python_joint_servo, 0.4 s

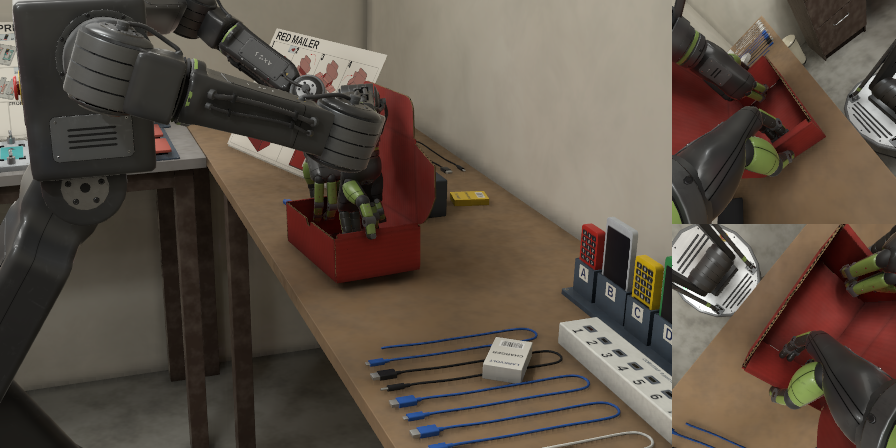R joints 70 3 -88 74 67 -96 -22, 440 -23 869, 4 -75 -66, -4 66 -75, 49, tips 15 19 124, 23 81 125, 6 84 125, -10 41 62, -21 40 56. L joints 83 53 -114 97 -60 39 114, 422 186 844, -1 0 -100, -4 100 0, 3, tips 16 -37 123, 24 -56 124, 5 -55 121, -10 -43 56, -22 -42 51. Torso joints 457. Base. Camera -49 -1481 1471, 27 90 -35, 96 -29 -1
right.servo_j([1.224, 0.058, -1.537, 1.297, 1.163, -1.674, -0.383])
right.gripper.move(0.049)
right.move_thumb(0.015, 0.019, 0.124)
right.move_index(0.023, 0.081, 0.125)
right.move_middle(0.006, 0.084, 0.125)
right.move_ring(-0.010, 0.041, 0.062)
right.move_little(-0.021, 0.040, 0.056)
left.servo_j([1.450, 0.927, -1.986, 1.691, -1.045, 0.681, 1.984])
left.gripper.move(0.003)
left.move_thumb(0.016, -0.037, 0.123)
left.move_index(0.024, -0.056, 0.124)
left.move_middle(0.005, -0.055, 0.121)
left.move_ring(-0.010, -0.043, 0.056)
left.move_little(-0.022, -0.042, 0.051)
torso.move(0.457)
base.move(0.000, 0.000, 0.000)

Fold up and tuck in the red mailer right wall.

right.servo_j([1.219, 0.043, -1.540, 1.282, 1.158, -1.666, -0.383])
right.gripper.move(0.058)
right.move_thumb(0.015, 0.010, 0.124)
right.move_index(0.024, 0.080, 0.126)
right.move_middle(0.006, 0.081, 0.126)
right.move_ring(-0.010, 0.040, 0.066)
right.move_little(-0.022, 0.039, 0.059)
left.servo_j([1.440, 0.924, -1.987, 1.683, -1.044, 0.676, 1.976])
left.gripper.move(0.000)
left.move_thumb(0.018, -0.071, 0.106)
left.move_index(0.022, -0.044, 0.118)
left.move_middle(0.005, -0.037, 0.109)
left.move_little(-0.022, -0.041, 0.052)
